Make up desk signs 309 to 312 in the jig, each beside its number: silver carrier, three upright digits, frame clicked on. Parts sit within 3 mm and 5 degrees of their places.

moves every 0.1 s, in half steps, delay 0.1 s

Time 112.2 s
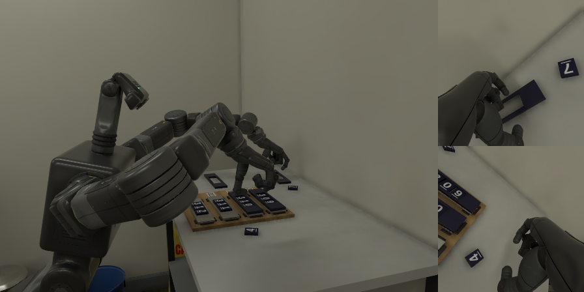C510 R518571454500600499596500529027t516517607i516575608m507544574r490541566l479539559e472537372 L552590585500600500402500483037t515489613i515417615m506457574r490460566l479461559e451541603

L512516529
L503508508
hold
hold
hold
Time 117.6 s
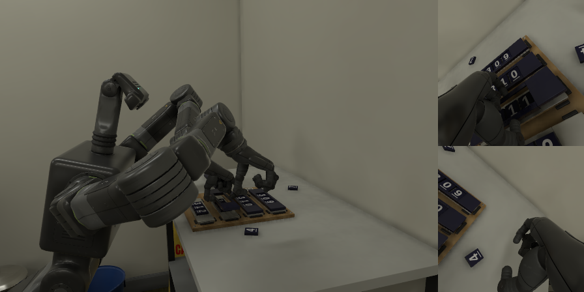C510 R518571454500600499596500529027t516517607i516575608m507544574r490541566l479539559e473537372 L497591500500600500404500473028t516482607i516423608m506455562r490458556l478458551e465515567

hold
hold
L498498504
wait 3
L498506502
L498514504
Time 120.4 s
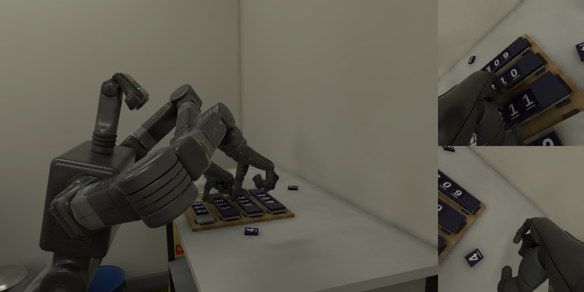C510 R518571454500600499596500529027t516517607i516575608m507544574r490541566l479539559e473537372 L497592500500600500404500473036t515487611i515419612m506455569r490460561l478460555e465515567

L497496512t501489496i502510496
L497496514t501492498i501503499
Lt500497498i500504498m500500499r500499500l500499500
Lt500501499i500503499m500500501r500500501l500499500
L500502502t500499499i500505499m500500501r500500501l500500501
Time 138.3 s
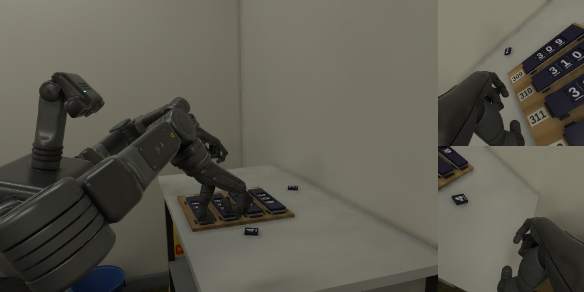C510 R498571415500600500596500529027t516517607i516575608m507544574r490541566l479539559e453537332 L487570536500600500404500474028t516483607i516424608m506456574r490460566l479461559e403546576

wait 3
L498498496
hold
L498498496
hold
hold
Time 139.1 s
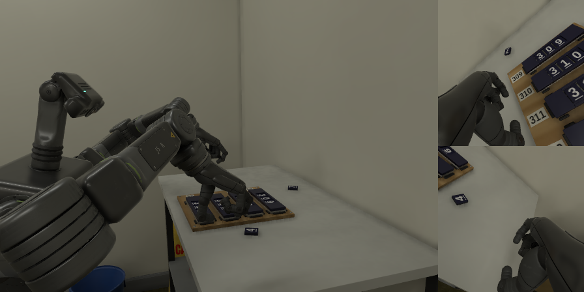C510 R498571415500600500596500529027t516517607i516575608m507544574r490541566l479539559e453537332 L487571536500600500404500474028t516483607i516424608m506456574r490460566l479461559e403546576

hold
hold
hold
hold
hold
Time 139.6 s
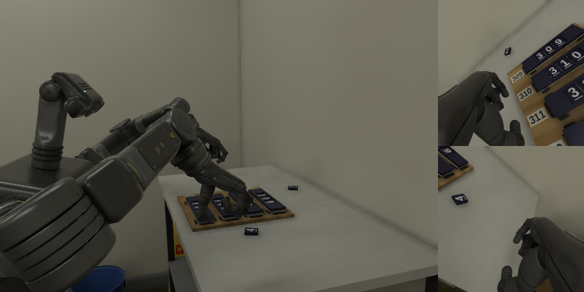C510 R498571415500600500596500529027t516517607i516575608m507544574r490541566l479539559e453537332 L487571536500600500404500474028t516483607i516424608m506456574r490460566l479461559e404546576

done
